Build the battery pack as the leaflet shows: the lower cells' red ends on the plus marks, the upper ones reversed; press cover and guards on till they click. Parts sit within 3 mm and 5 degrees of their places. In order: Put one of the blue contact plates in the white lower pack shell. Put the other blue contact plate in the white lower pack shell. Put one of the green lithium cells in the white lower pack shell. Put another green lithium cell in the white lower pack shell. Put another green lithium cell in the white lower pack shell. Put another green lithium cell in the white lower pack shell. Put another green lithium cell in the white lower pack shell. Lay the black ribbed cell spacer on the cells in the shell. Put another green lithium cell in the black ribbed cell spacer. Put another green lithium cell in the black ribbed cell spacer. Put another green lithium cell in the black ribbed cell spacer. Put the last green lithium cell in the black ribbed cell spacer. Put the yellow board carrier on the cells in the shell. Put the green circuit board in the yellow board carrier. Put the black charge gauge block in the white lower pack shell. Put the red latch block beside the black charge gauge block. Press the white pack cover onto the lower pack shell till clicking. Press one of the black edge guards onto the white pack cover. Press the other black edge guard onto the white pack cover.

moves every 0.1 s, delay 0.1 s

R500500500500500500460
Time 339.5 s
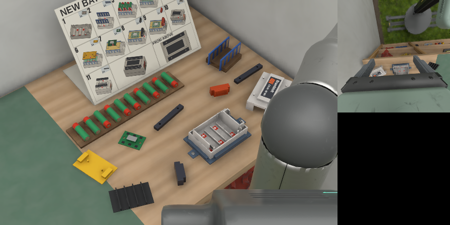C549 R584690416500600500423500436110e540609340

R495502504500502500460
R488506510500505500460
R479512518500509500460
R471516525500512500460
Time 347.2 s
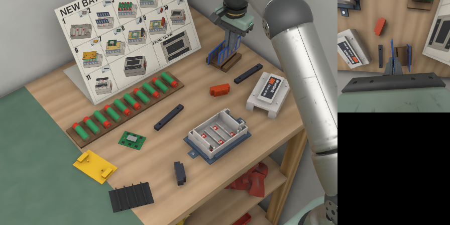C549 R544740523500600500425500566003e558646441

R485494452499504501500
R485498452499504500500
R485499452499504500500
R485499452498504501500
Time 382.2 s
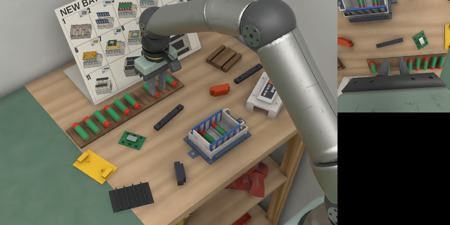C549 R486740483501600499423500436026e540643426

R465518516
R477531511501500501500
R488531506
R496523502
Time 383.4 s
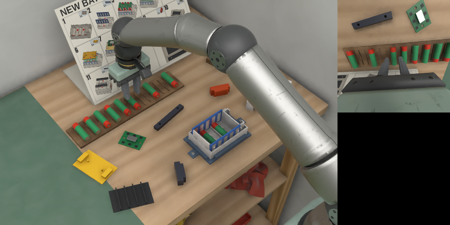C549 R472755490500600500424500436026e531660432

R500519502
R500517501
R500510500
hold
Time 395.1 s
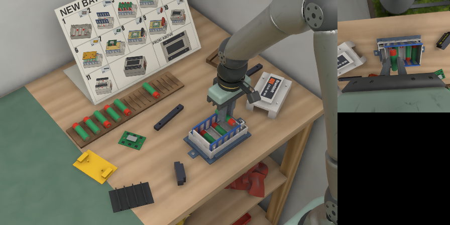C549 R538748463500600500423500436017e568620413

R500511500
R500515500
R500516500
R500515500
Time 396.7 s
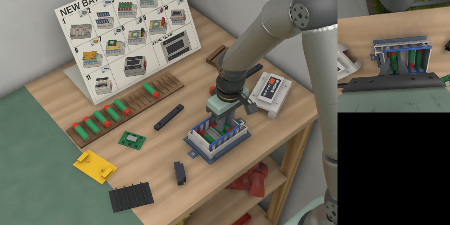C549 R538757463500600501423500436021e565624419

hold
hold
hold
hold
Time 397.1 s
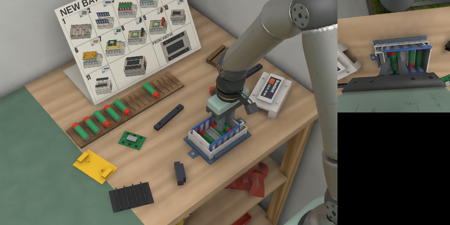C549 R538757463500600501423500436021e565624419

R500497500
R500494500
R500492500
R500491501
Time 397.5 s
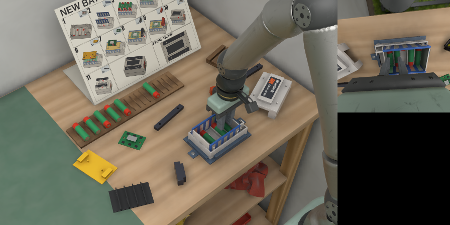C549 R538755463500600500423500436021e566623418

R499486501
R496481503
R484482512
R471488522499500500505
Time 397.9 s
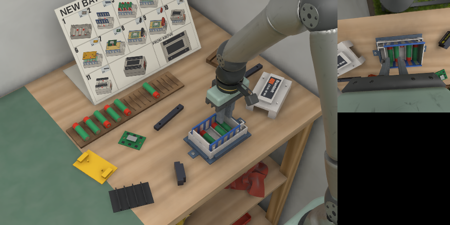C549 R535748465500600501423500436021e566621415

R463495528
R461499529500499500500
R460500530
R460500530
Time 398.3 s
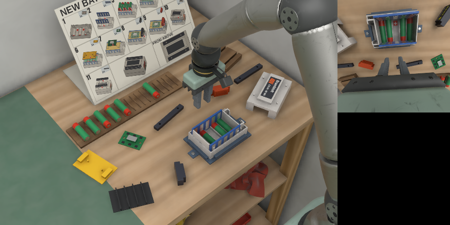C549 R518746478500600500424500436026e558629422

R461500530
R460500530
R460501530
R461502529
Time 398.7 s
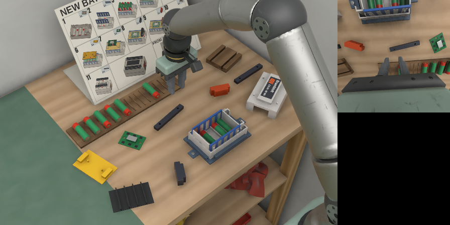C549 R500746491500600500423500436026e548641430

R463506528
R467511525
R479516516
R491518507
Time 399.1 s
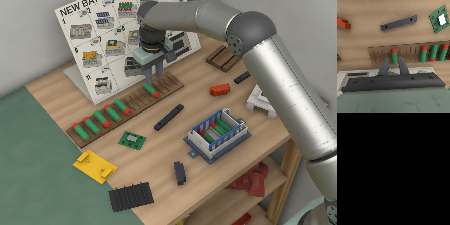C549 R486751501500600499424500436026e540657437

R498511502
hold
hold
R500500500
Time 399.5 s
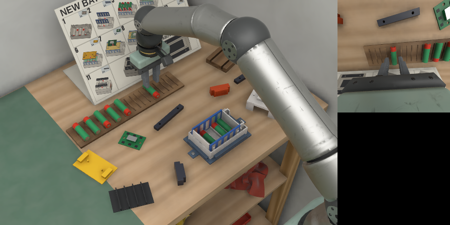C549 R486754502500600500423500436026e539659438

hold
hold
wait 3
R500508500
R499516500
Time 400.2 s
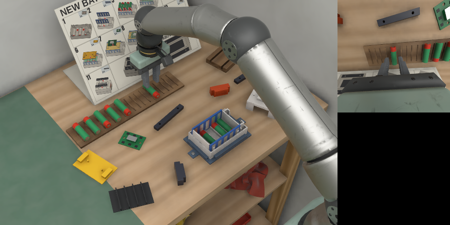C549 R486754502500600500423500436026e539659438

R499519500
R500516500
R500510500
hold
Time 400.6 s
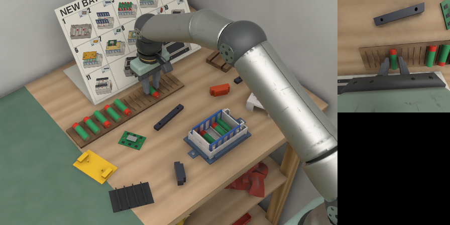C549 R486762502500600500423500436026e538663439

R500500500
R500500500500500500487
hold
R500500500
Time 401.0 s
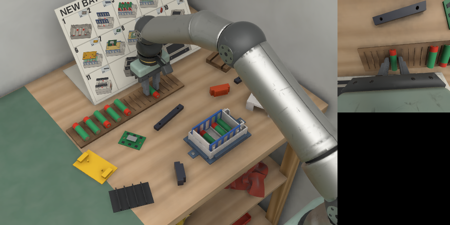C549 R485762502500600500423500436017e537663439

hold
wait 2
R501491500
R502480498
R509471491
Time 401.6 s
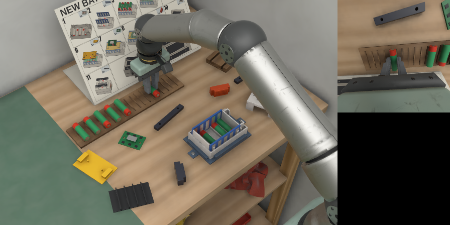C549 R486758501500600500423500436017e538660438

R517468484
R525472477
R531481470
R535489467
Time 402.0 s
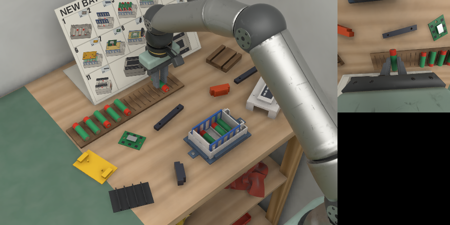C549 R496747492499600501424500436017e546643431

R536494466
R535498466
R535499466
R536500466
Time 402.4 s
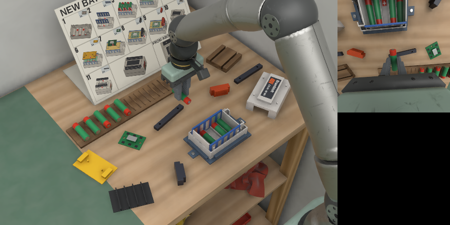C549 R512745477499600501423500436017e556629421

R536501466
R535502467
R532503470
R525504477
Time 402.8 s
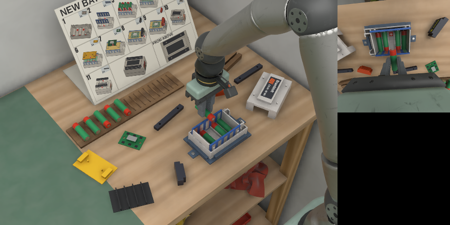C549 R527746462499600500424500436017e564621412

R516505484
R508504492
hold
hold
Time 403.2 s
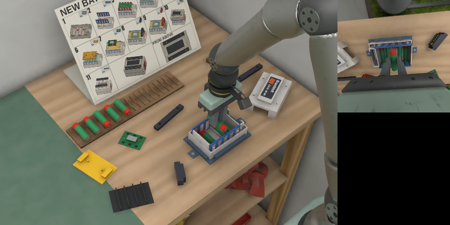C549 R532748458500600500423500436017e565619411

hold
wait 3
R499506500
R499512499
R500516499
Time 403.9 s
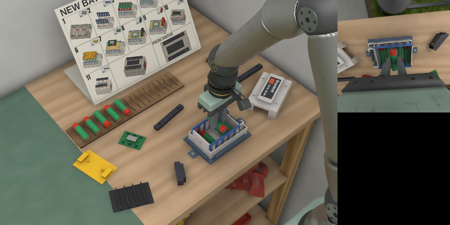C549 R532750458500600500423500436017e564620412

R500517500
R500518500
R500516500
R500509500
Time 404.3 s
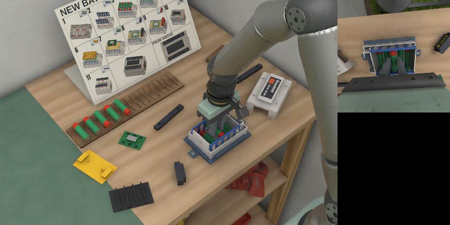C549 R532758458500600500423500436017e561624417

hold
hold
R500500500500500500510
R500500500500500500504
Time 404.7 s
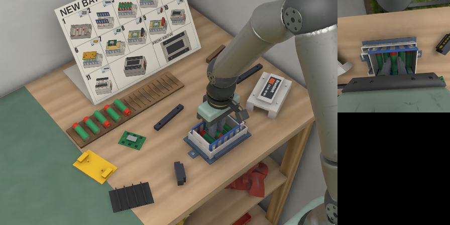C549 R532758458500600500423500436027e561624417

hold
hold
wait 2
R500497500
R500493500
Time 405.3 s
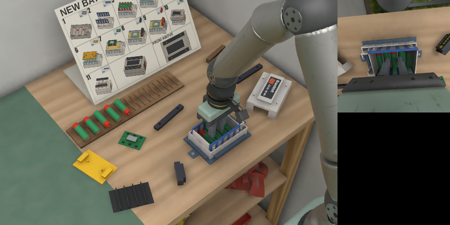C549 R532758458500600500423500436021e561624417

R500489500
R500483499
R497472497500501500500
R493465494500502500500
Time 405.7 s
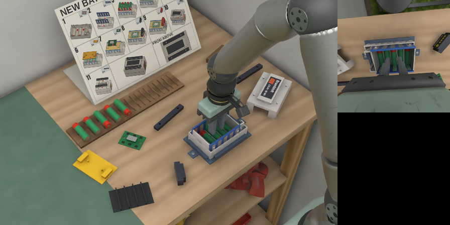C549 R532752458500600500423500436021e564620412

R480472484500504500500
R468484474500507500513
R462494468500508500500
R461499467500508500500
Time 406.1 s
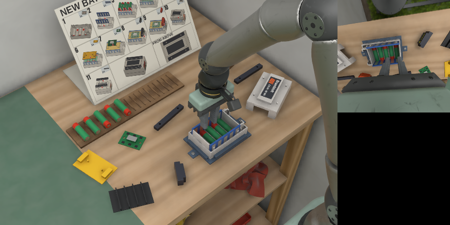C549 R521741449500600501418500442033e562617402

R460500467499508500500
R460500467499508500500e484503492
R461500467500509500500e483504492
R460500467500509500500
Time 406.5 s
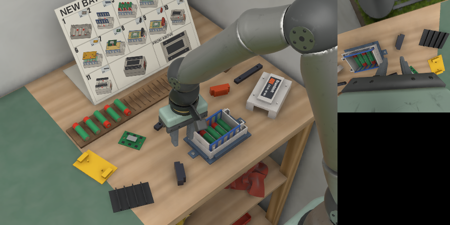C549 R504741434500600500412500453034e555618398

R460501466500508500500
R460501467500508500500
R461502468500508500500
R463506469499508501500
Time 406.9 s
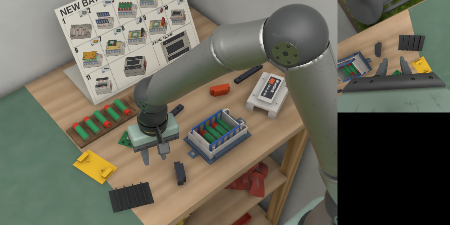C549 R486742420501600500406501465034e545621393

R473522476499506501500
R483536486500503500500
R492535494
R498525498
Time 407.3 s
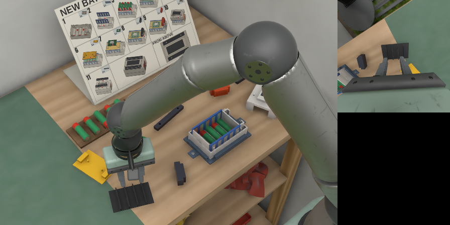C549 R476753410501600500404501472034e533629392

R500513500500500501500
hold
hold
hold
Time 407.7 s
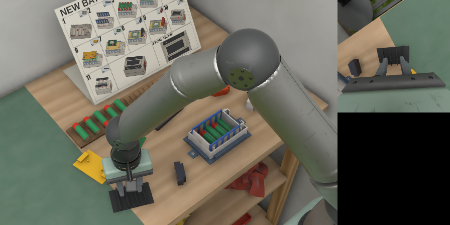C549 R475757410500600500404500472034e532630393

hold
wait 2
R500507501
R500514502
R500516502
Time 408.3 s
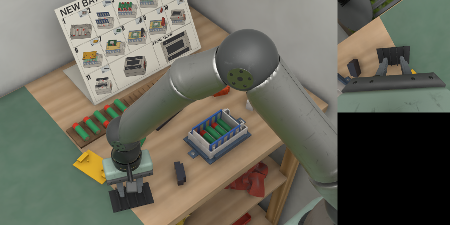C549 R475761411500600500404500472034e530632394

R500515500
R500509500
hold
hold
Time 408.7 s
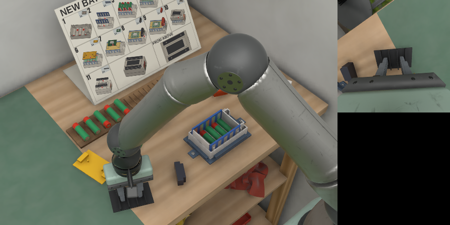C549 R475765411500600500404500472034e528634394

R500500500500501500486
hold
R500500500500500500500
hold
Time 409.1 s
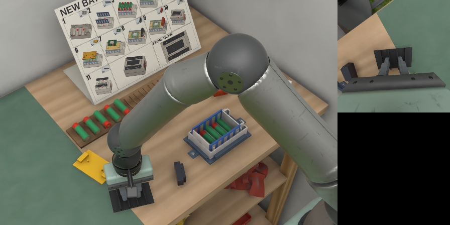C549 R475765411500600500404500473024e528634394

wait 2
R500490500
R502480501
R508470506500498500500
R514464512500497500500
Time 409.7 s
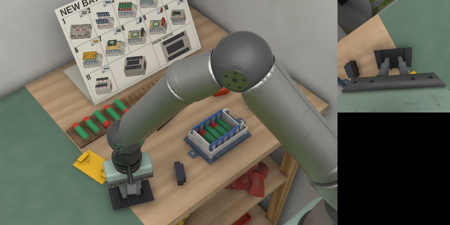C549 R476759411500600500404500472024e533629393

R523468519499495501500
R531477526499493501500
R536486530499493501500
R538492531499492500500
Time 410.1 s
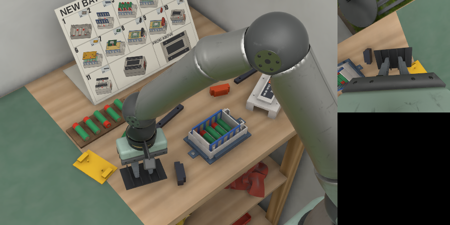C549 R487746421498600499407498464024e547621397

R538497532499492500500
R538499532499492501500
R538499532500492501500
R539500532500492501500
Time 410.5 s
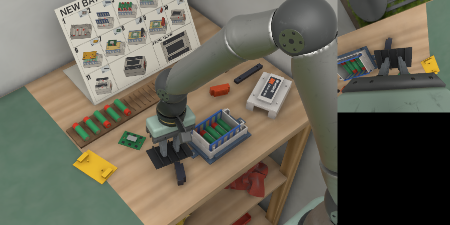C549 R504745435497600497412496453024e557619403

R538501532500492501500
R538501531500492501500
R537501531499493501500
R534503529499493501500
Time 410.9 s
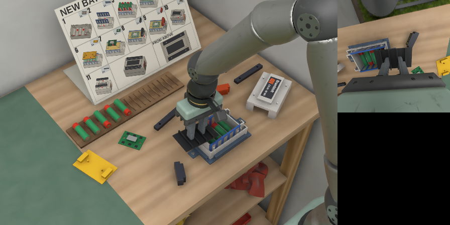C549 R521745449495600496419494442024e566618409

R526505522500494501500
R517506514500496500500
R509504507
hold
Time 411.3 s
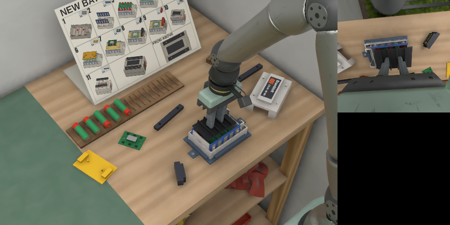C549 R531747458495600495423493436024e569620414

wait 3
R500500500
hold
hold
R500501500
R500503500501500501500
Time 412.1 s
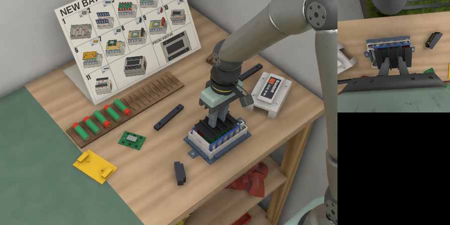C549 R531747458495600495423493436024e569620414

R500505500
R500505500
R500505500
R501504500
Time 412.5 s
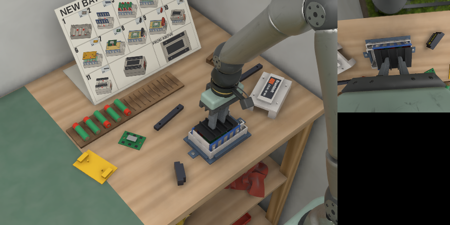C549 R531749458494600496423493436024e569620415

R501504500
R501504501
R501504501
R500504500501500499500
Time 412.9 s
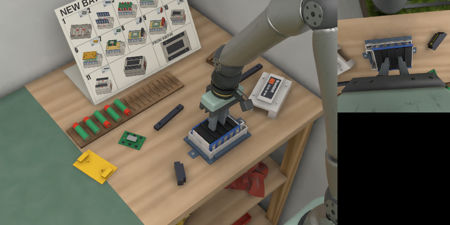C549 R532751458494600496423493436024e568621416

R500504500502500498500
R499503500
R500502500501500499500
R500502500501500499500
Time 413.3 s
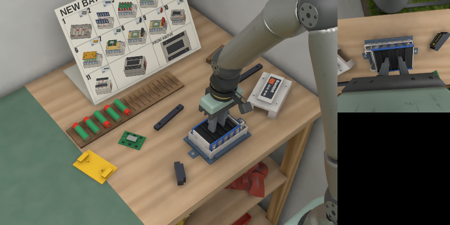C549 R532753458496600498423496436024e566622416

R500503499501500498500
R500503499501500498500
R499502500501500499500
R500502500501500499500
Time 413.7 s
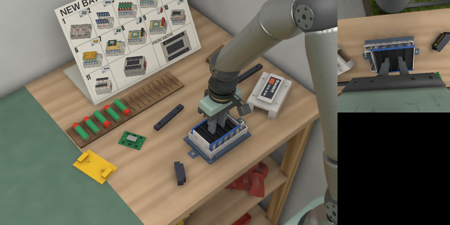C549 R532754458498600500423498436024e564622416

R500503500501500499500
R500505500
R500505500
R500505500
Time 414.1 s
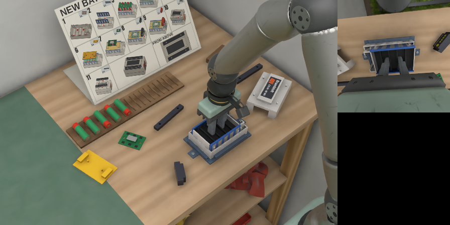C549 R532756458499600501423500436024e563623416

R500505499
R500505500
R500504500
hold
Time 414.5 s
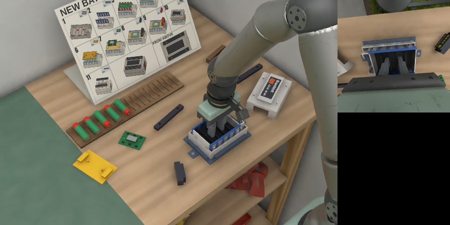C549 R532757458500600500423500436024e562624417

R500500500500500500500
hold
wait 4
R499500500500500500510
R499500500500500500507
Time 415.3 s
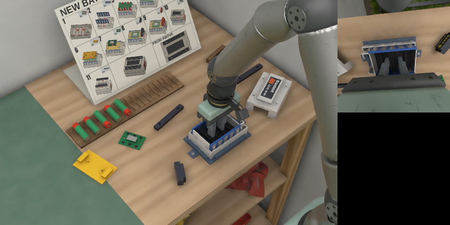C549 R532757458500600500423500436027e562624417

R500500500
hold
hold
hold
R500490500
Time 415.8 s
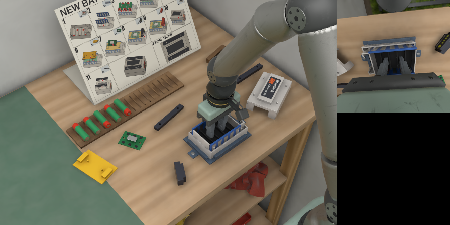C549 R532757458500600500423500436031e562624417

R499478501
R492466503
R483463507500500500495
R468474512
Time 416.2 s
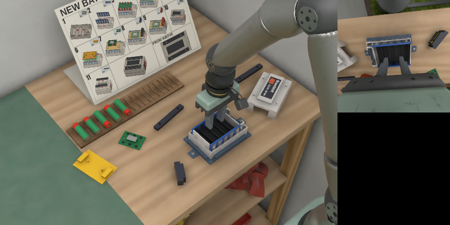C549 R528744460499600501423500436026e566619410

R456490518
R451499521
R451500520
R450500519
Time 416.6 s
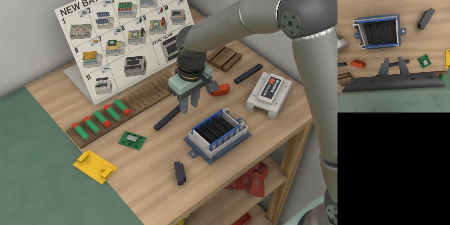C549 R507741468500600500423500436026e555626416

R450501520
R450501520
R450501520
R450500520500499500500
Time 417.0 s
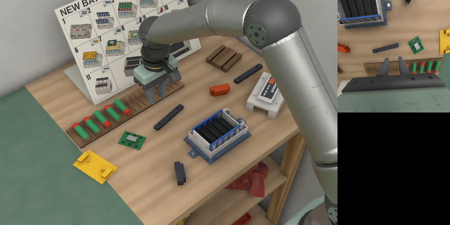C549 R485742476500600500423500436026e543638423

R452502520
R459514517
R468526513
R482529508
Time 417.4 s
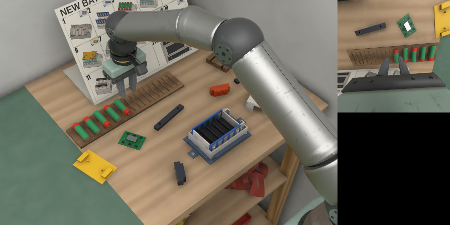C549 R467747483501600499424500436026e531656429

R493525504
R499514501
hold
hold
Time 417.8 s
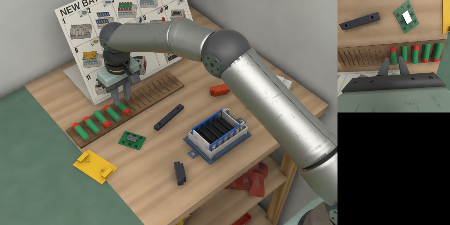C549 R465754484500600500424500435026e529661430

hold
hold
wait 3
R500508501
R499516501
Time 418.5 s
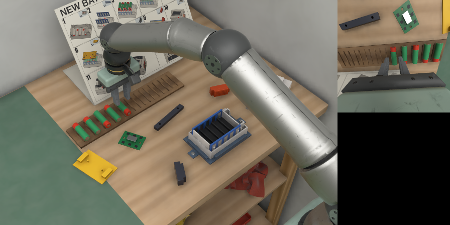C549 R465755484500600500424500435026e528661430

R499519501
R500516500
R500510500
hold
